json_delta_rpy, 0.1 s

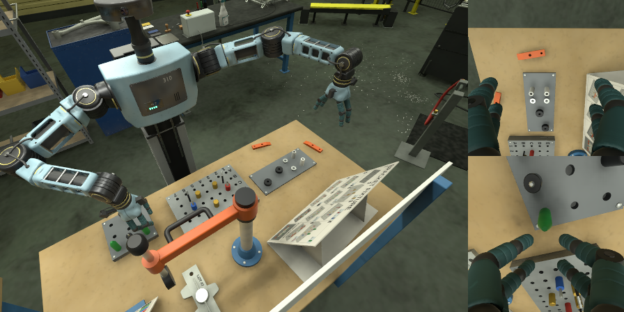R 418 -254 109, 4 17 -98, -97 26 0, 29, tips 19 -22 131, 19 23 131, -19 22 131, -19 -22 131. L 495 549 251, 0 0 -100, 100 0 0, 112, tips 19 66 131, 19 -66 131, -19 -66 131, -19 66 131. Base. Camera 939 -170 862, -58 33 -74, 54 84 -5

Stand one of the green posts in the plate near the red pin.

{"right": {"position": {"x": 0.1, "y": 0.0, "z": -11.0}}, "left": {"position": {"x": 0.3, "y": 0.2, "z": -0.2}}}
